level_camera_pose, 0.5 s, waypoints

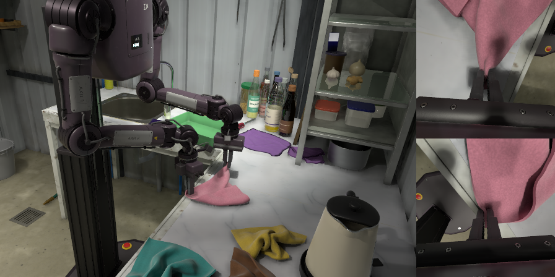R -35 660 978, 7 99 -8, 63 -11 -77, 5. L 104 614 1102, 0 100 0, -97 0 25, 6. Camera 676, 2 42 91, 100 -5 0
R491665495507599492563489423005 L526653525500600500403500525006

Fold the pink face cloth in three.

R492666494507599492563489423006 L526653525500600500403500525008
